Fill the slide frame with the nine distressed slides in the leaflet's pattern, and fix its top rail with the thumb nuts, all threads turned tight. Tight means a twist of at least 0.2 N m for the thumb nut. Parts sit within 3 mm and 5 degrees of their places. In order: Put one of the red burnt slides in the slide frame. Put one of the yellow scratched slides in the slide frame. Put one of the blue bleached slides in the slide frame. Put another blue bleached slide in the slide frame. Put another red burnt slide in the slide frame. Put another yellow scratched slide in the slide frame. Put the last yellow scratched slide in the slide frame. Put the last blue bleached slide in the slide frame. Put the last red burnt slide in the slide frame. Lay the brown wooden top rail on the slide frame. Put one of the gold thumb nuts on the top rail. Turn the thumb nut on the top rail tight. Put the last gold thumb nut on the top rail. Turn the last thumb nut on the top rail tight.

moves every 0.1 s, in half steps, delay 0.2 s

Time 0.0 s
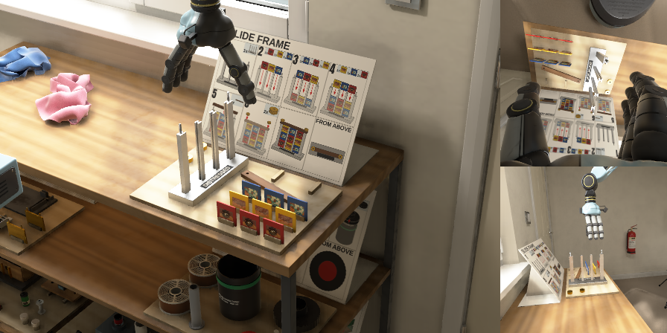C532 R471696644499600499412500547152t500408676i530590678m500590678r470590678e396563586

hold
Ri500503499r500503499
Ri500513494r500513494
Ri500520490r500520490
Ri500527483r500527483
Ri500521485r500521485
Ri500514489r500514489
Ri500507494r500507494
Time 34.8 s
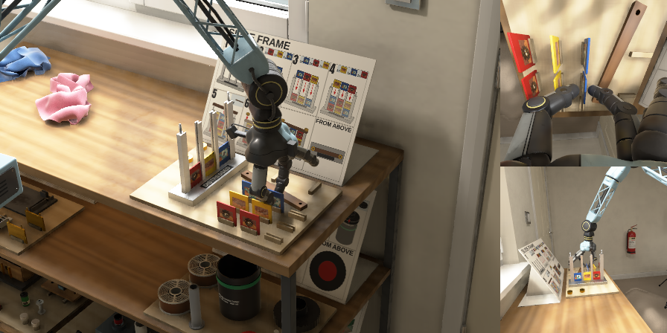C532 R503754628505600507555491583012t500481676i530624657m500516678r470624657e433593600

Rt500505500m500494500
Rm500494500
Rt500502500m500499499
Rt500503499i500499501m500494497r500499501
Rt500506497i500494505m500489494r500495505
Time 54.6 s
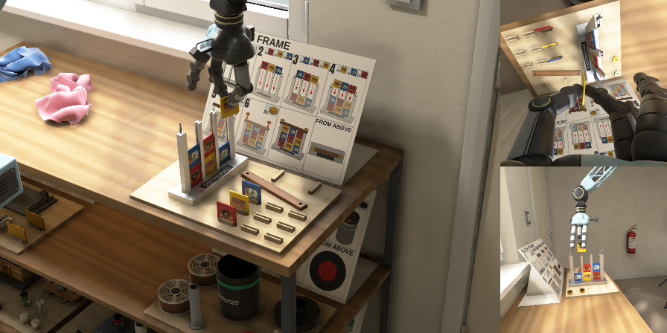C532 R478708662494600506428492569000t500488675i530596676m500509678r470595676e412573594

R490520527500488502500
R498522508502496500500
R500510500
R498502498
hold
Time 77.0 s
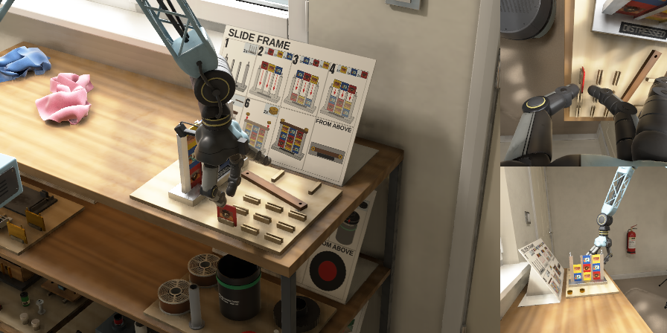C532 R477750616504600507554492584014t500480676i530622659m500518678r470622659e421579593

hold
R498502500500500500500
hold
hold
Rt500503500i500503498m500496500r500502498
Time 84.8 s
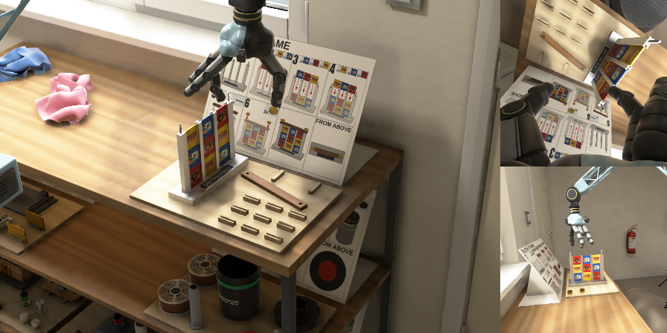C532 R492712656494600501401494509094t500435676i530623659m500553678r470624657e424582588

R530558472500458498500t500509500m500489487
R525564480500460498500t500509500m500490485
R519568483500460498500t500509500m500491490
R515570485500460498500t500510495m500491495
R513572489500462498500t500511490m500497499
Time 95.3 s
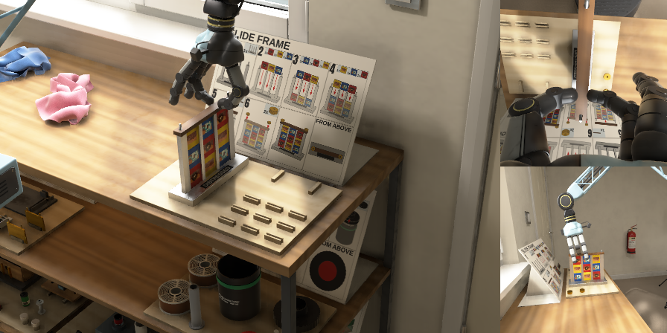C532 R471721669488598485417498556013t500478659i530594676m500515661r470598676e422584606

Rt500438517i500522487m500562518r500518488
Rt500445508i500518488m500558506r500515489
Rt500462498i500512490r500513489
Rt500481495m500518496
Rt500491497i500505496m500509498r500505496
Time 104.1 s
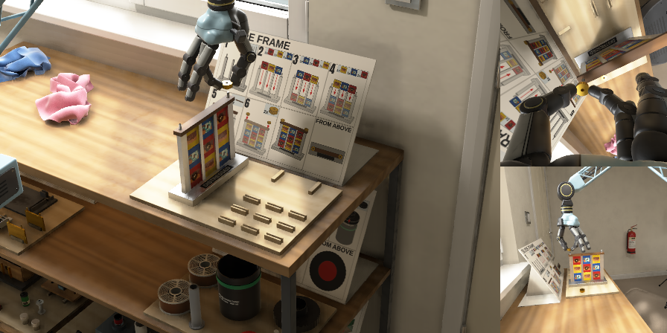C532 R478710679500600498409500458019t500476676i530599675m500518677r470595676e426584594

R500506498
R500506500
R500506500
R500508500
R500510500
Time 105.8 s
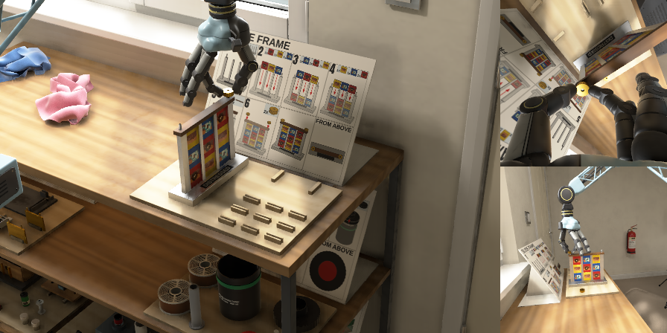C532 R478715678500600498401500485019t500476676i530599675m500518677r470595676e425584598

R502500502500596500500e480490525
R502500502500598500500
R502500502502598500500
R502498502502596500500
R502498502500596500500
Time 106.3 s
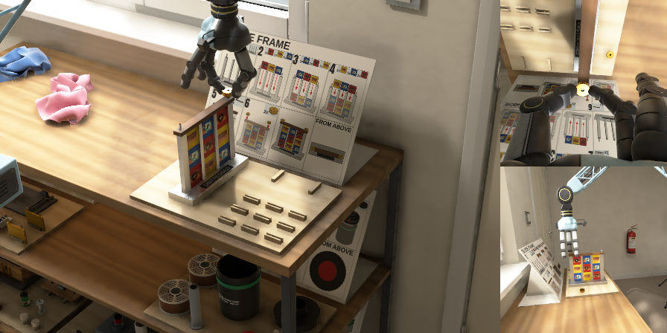C532 R479715679498600499428500569019t500476676i530599675m500518677r470595676e419581605

R504500502500596500500
R504498502500596500500
R504498500500594500500
R504500500500592500500
R504498500500592500500
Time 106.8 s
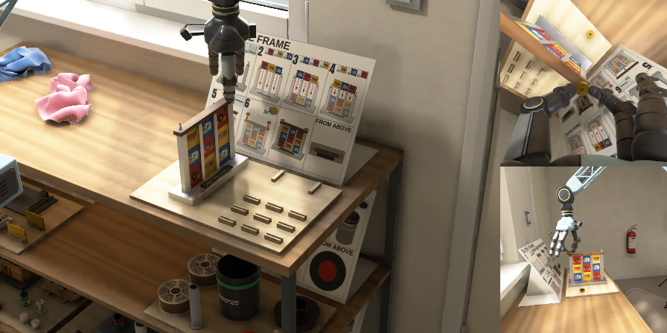C532 R479715679498600501511500599019t500475676i530599675m500518677r470595676e412579613

R504498500502594500500
R502498500502594500500
R502498498500592500500
R502500500500592500500
R502498500500592500500
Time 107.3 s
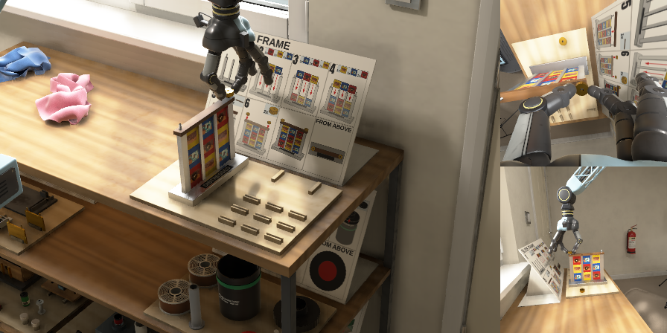C532 R480715678499600502584500554019t500475676i530599675m500517677r470595676e405577621

R502498498500594500500e479498523
R502498500500594500500
R500498500500592500500
R500498500500592498500
R500498500500592498500
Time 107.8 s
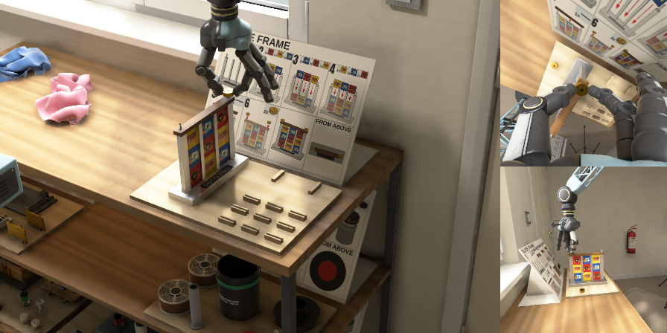C532 R479715677500600502595500469019t500475676i530599675m500517677r470595676e399577628

R500498500500592500500
R500498500500594500500
R500498502500594500500
R500498502500592500500
R500498502500592500500
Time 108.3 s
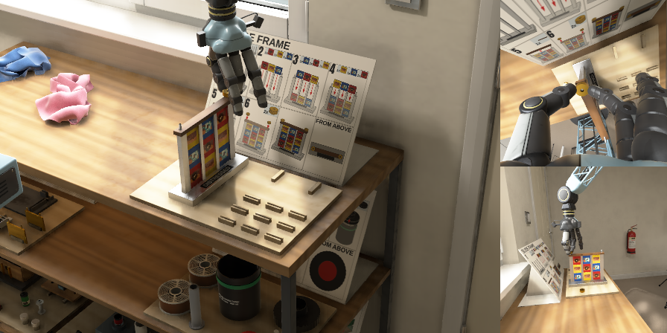C532 R479715677502600500536500407019t500475676i530599675m500518678r470595676e392578637

R500498502500592500500
R500498502500592500500
R500498502500590500500
R500498502500582500500
R500498502500564500500
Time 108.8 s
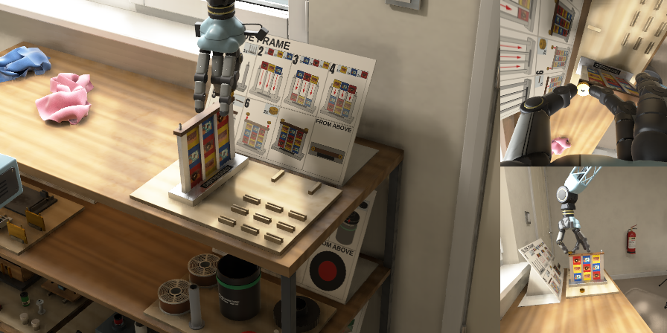C532 R478715678501600499451500413019t500476676i530599675m500519678r470595676e385582647

R500498500500536500500
hold
hold
Rt500506498m500488496
R500498500500502500500t500503499m500494498
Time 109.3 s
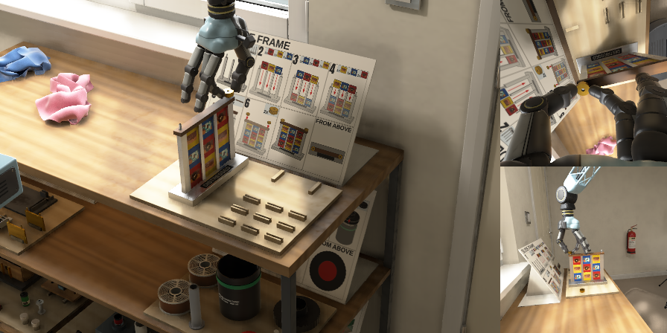C532 R478715678501600499421500439019t500477676i530599675m500519678r470595676e383584651

R500496500500500500500t500499500m500501500
R502496500500476502500
R502496498502446502500t500499500
R502498496502424502500t500499500m500500499e529482460
R502500498500412500500t500498500m500501500
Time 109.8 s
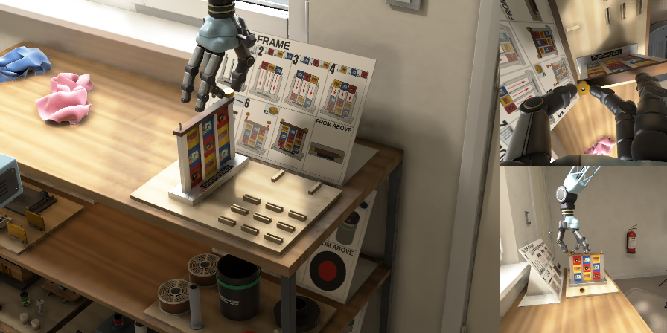C532 R478714678500600499429499429022t500476676i530599675m500521678r470595676e385583648

R502500500500408500500t500494500i500503498m500506500r500504498
R500500500500406500500i500514492m500507500r500515492
R500498500500406500500t500497500i500519487m500504500r500520489
R500498500500406500500i500517488r500519488
R500500500500406500500i500510492r500515489
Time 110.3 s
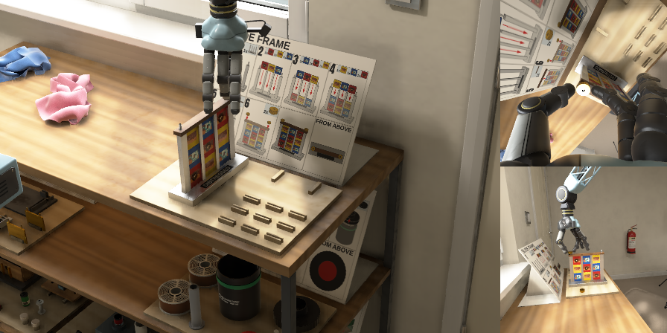C532 R479714678500600500506500400033t500471676i530608670m500527678r470604672e392579639

R500500498500408500500r500510492
R500500500500408500500i500505496
R500500500500408500500i500504496r500503497
R502500500500408500500
R500500500500406500500i500504496
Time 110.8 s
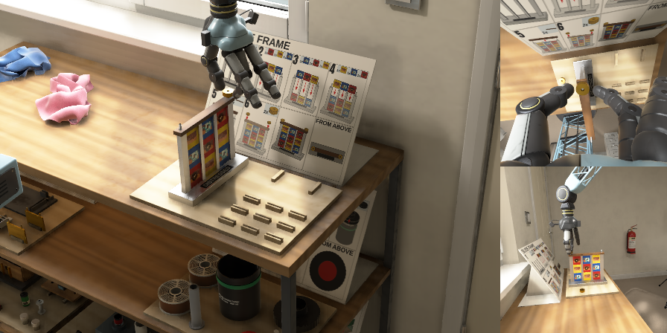C532 R479714678500600500582500442033t500470676i530622660m500527678r470623658e397578630

R500500500500406500500r500501499
R500500500500408500500
R500500500500408500500
R500500500500408500500
R500500500500406500500i500505496
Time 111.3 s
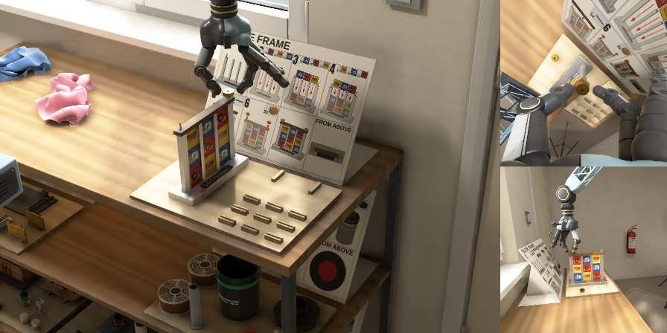C532 R479714678500600500596500527033t500470676i530621660m500527678r470624657e403577623

R500500500500406500500e526500466
R498500500500408500500i500503497
R498500500500408500500
R500500500500408498500
R500500500500408498500
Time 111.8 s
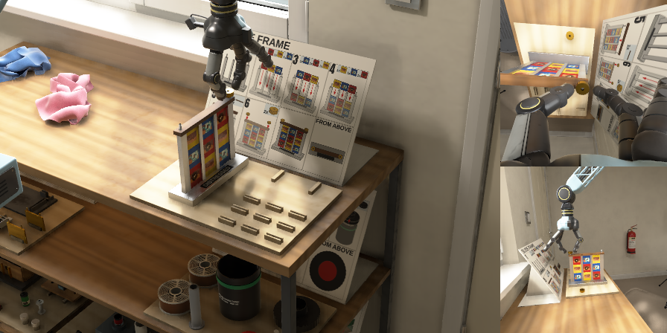C532 R479714678500600500539500592033t500470676i530625656m500527678r470624657e410577614

R500498500500406500500i500499501
R500500500500406500500
R500500498500408500500
R498500498498408500500
R500500500498408500500
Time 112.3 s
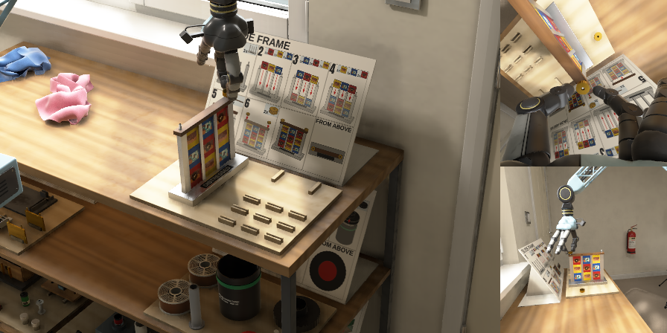C532 R479714678500600500452500588033t500470676i530625657m500527678r470624657e416579606

R500500500500408500500e530514464
R500500498500406500500
R500500498500406500500
R500502502500408500500
R500502500500418500500
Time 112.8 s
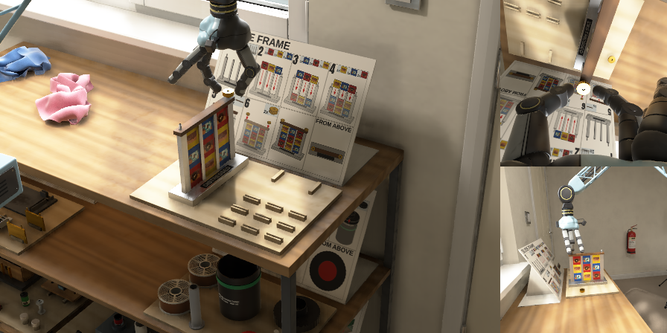C532 R479714678500600500402500518033t500470676i530624657m500527678r470624657e424583598

R498504498500430500500
R498504500500454500500
hold
hold
hold
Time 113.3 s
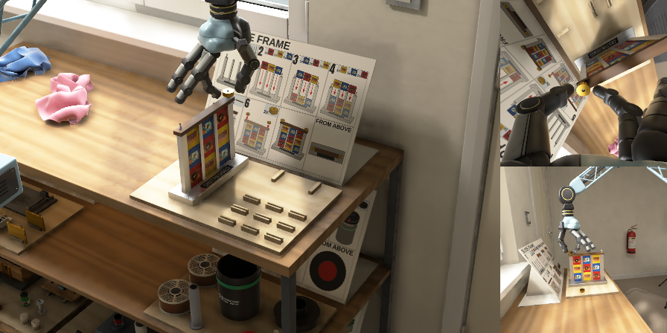C532 R479714678500600500410500457033t500470676i530624657m500527678r470624657e428586593

R500500500502504500500t500503500m500497500
R500500500502506500500t500505500m500495500
R500500500500508500500m500495500
R500500500500516500500t500505500m500495500
R500500500500536500500t500505500m500495500
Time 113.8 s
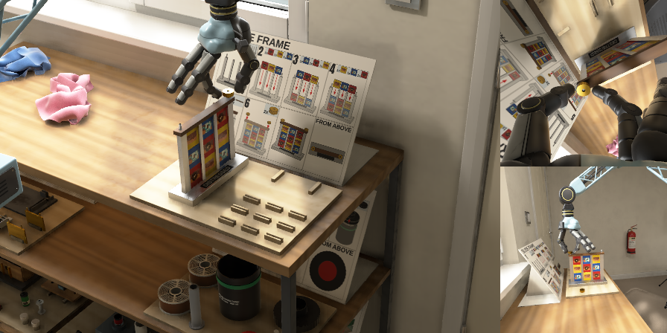C532 R479714678500600500408500460027t500473676i530624657m500524678r470624657e428586593

R500500500500556500500t500505500m500499500
R500500502500576500500t500502499i500499501m500495498r500499501
R500500502500590500500t500505498i500494505m500490496r500496504
R500498500500594500500t500507497i500493506m500486495r500493506
R500498500500594500500i500492506r500492506
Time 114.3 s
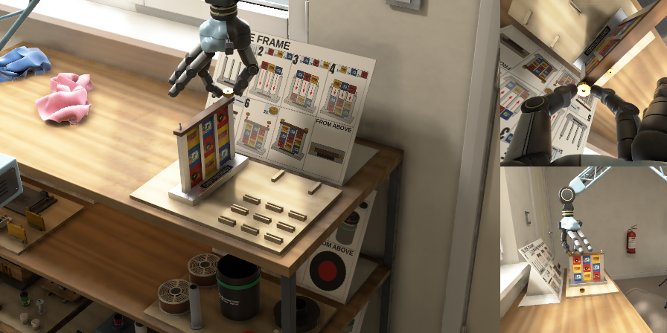C532 R479715678500600500400500509021t500477676i530624658m500521678r470624657e423582599

R500498500500594500500t500508497i500492506m500487496r500492506
R500498500500594500500i500492506r500492506
R500498500500594500500i500492505r500492505
R500498500500594500500i500492505r500492505e481494523
R500498502502594500500i500492505r500492505
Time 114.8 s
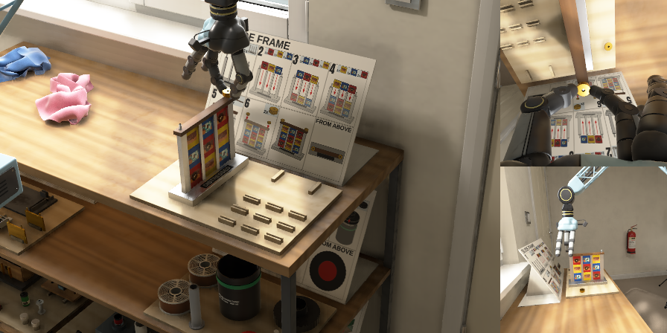C532 R479715678500600500446500584019t500477676i530612667m500520678r470612667e415579608

R502498500502594500500i500492505r500492505
R500498502500594500500i500492504r500492505
R500498502500594502500t500509497i500495502r500492504
R500498500500594500500t500509497i500497501
R500498500500592500500i500496501m500489496
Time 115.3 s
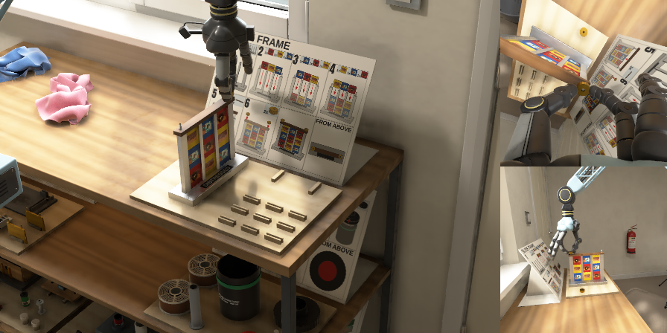C532 R479715678500600500532500595019t500476676i530599675m500519678r470600674e410578615

R500498500500592500500
R500498500500594500500
R500498502500594500500
R500498502500594500500
R500498500502594500500
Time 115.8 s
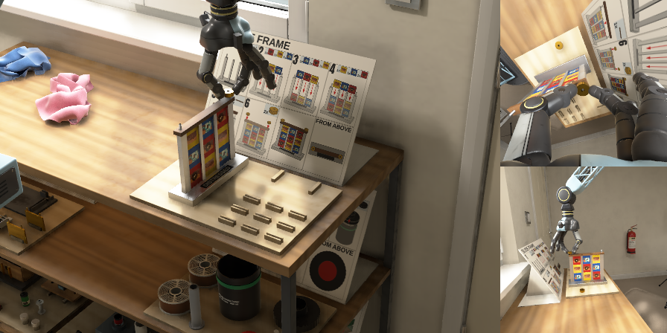C532 R479715678500600500594500534019t500477676i530594676m500519678r470596676e403577624

R500498500502594500500
R502498502500594500500
R502498502500594500500
R500498502500594500500
R500498500500594500500
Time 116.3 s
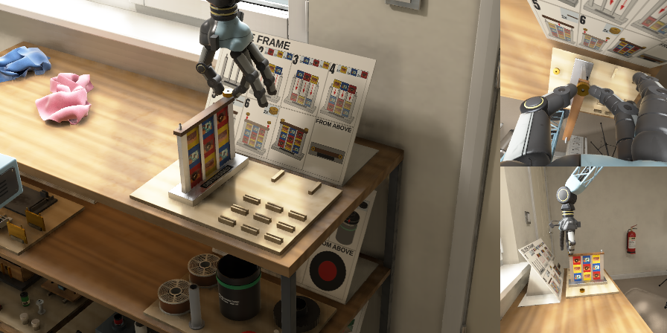C532 R479715678500600500585500448019t500477676i530594676m500519678r470596676e397578632

R502498500500594500500
R502498500500594500500
R502500500500594500500
R502498500500594500500e480510527
R502498500500596500500
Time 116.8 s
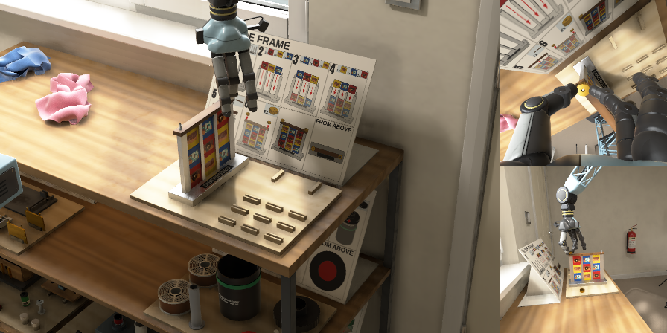C532 R479715678500600500512500401019t500477676i530594676m500519678r470596676e391580641

R502500500500592500500
R500500500500580500500
R500498500500564500500
R500498498500536500500
hold
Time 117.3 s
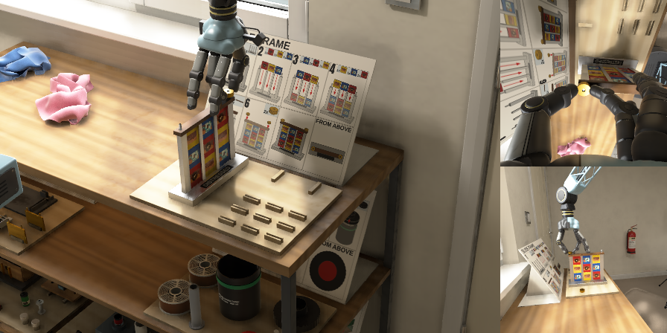C532 R479715678500600500435500424019t500478675i530594676m500520678r470596676e385583648

hold
hold
Rr500499500
R500498498500502500500t500504499m500494498
R500496500t500499500m500500501r500501500
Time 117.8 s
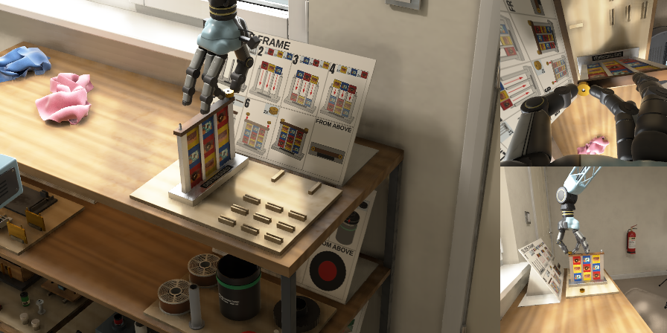C532 R479715678500600500428500431019t500478675i530594676m500520678r470595676e385584649

R502494500500476500500m500501500r500501500
R502492498500446500500
R500494498500426500500t500499500m500500499
R500498500500412498500t500498500i500504498m500502499r500503498
R500500500500408498500t500494500i500507497m500506500r500507497
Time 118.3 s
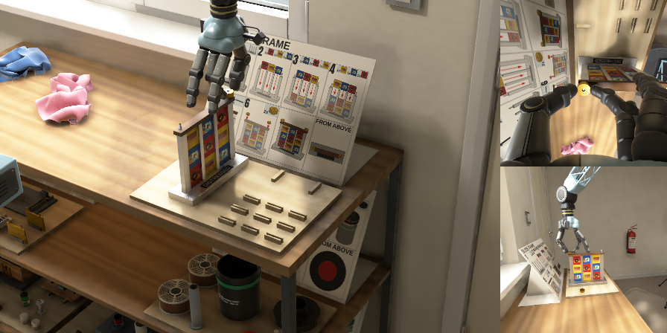C532 R479714678500600500455500411022t500476676i530594676m500522679r470596676e387582645

R500500500500408500500i500515492m500506500r500516491
R500498500500408500500i500521488m500503500r500518489
R500498500500408500500t500499500i500519488r500515490
R500500500498408500500i500514490r500513490
R502500500498408500500i500507494r500508493
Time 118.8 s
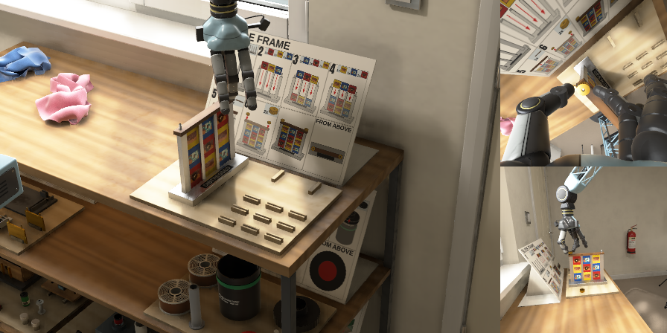C532 R479714678500600500540500408033t500471676i530616664m500527678r470616665e393579636

R500500500500408500500i500504496
R500500500500408500500r500505496
R500500500500408500500i500502498r500505496
R500500502500410500500
R500500500500410500500
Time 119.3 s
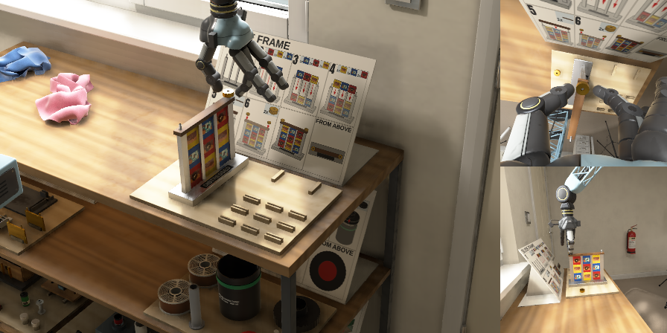C532 R479714678500600499596500473033t500471676i530624657m500527678r470622659e399577629

R500500500500408500500e526496466
R500500500500408500500
R500498498500408500500
R498500500500408500500
R500500500500410500500
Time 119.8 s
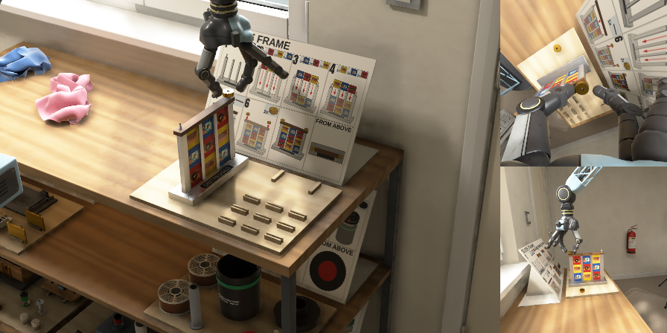C532 R479714678500600500582500557033t500471676i530624657m500527678r470625657e405577620

R500500500500410500500
R500500500500408500500
R498500500498408500500
R500500500498408500500
R500500500500408500500
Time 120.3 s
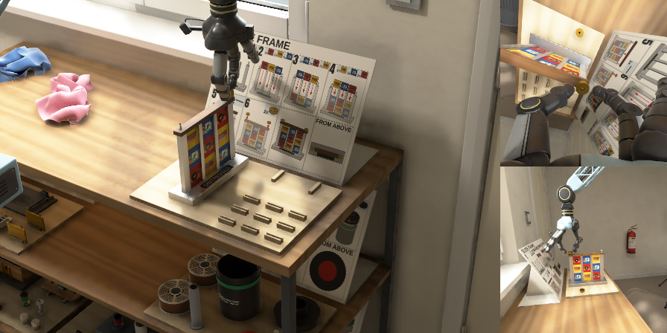C532 R479714678500600500509500600033t500471676i530624657m500527678r470625657e411578613

R500500498500408500500
R500500498500408500500
R498500500500410500500
R498500500500410500500e528512464
R500500500500408500500
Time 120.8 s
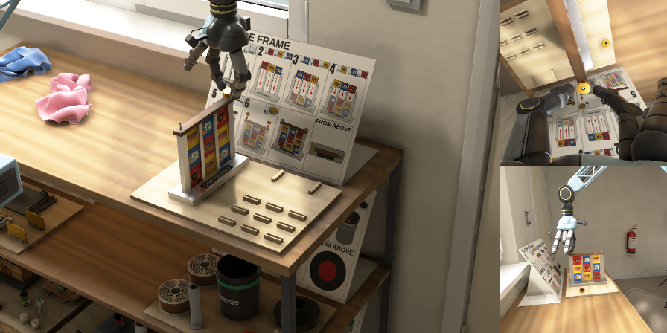C532 R479714678500600500429500570033t500471676i530624657m500527678r470625657e417579605

R502500498500408500500
R500500500500408500500
R498500500500410500500
R500502500500418500500
R500506500500430500500
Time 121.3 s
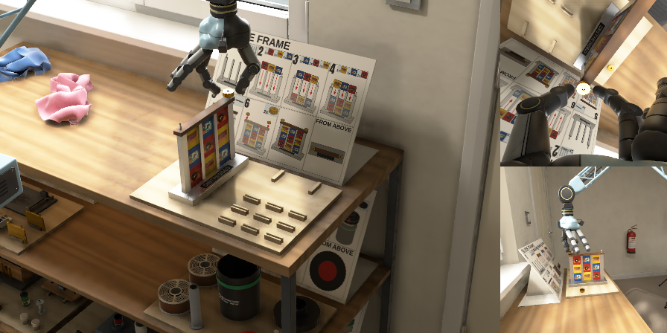C532 R479713678500600500401500490033t500471676i530624657m500527678r470625657e425583596

R500506500500456500500
R500502498500484500500
hold
hold
R500502500500504500500t500501500m500499500
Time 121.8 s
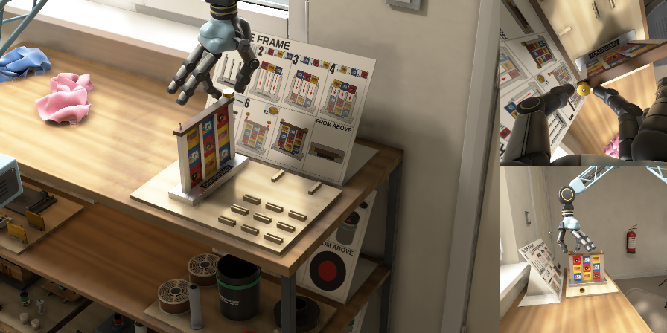C532 R479714678500600500410500456033t500471676i530624657m500527678r470625657e428586593

R498502502500506500500t500504500m500495500
R498502502500508500500t500505500
R500500500500516500500t500505500m500495500
R500500500502536500500t500505500m500494500
R500500500502556500500t500499500m500498500
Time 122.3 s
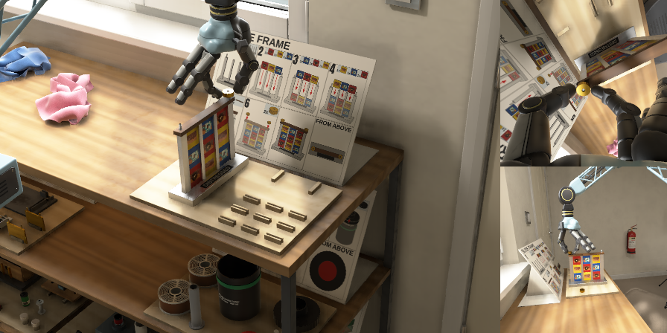C532 R479715678500600500407500463024t500475676i530624657m500523678r470625657e427586594

R500500500500576500500t500502499i500499501m500495498r500499501
R500498502500590500500t500506498i500495504m500491496r500496504
R500498500500594500500t500509497i500493506m500487495r500493506
R500498500500594500500i500492506r500492507
R500498500500594500500i500492506m500488496r500492506
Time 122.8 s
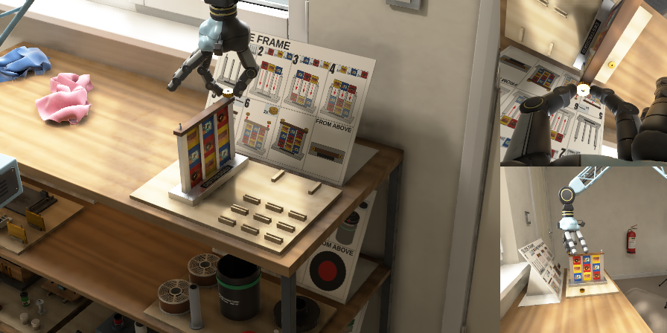C532 R479715678500600500406500534020t500477676i530620660m500520678r470621660e421581601

R500498500500596502500i500492506r500492506
R500498500500596502500i500492505r500492506
R500498500500594500500i500492505r500492505
R500498500500594500500i500492505e478492525
R500498500500594500500i500492505r500497502
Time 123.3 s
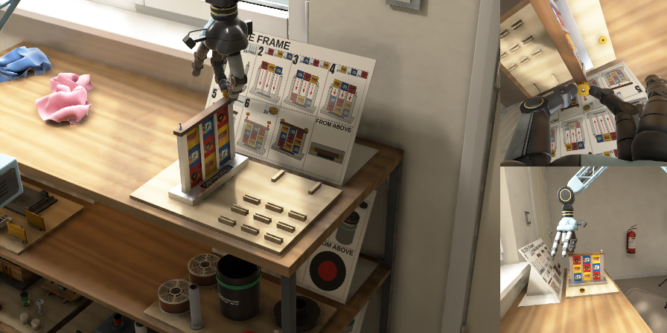C532 R479715678500600500469500595019t500477675i530608669m500519678r470609670e414579610

R500498500500594500500t500508497i500492504r500495503
R500498502500594500500i500491504
R500498502500596500500r500498501
R500498500500596500500r500499500
R500498500500594500500
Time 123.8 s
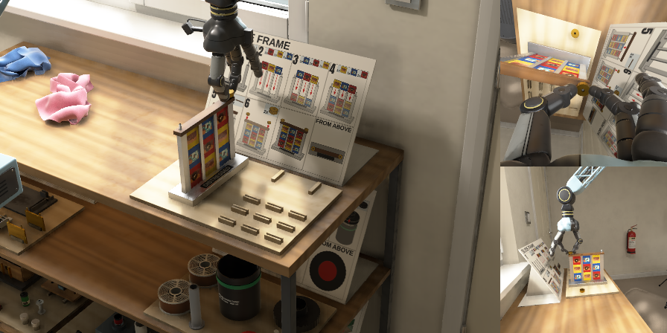C532 R479715678500600500556500583019t500476676i530596675m500519678r470602674e408578618

R500498500502594500500t500509497i500499501r500498501
R500498502502594500500r500496502
R500498502500594500500
R500498502500596500500
R500498502500596500500
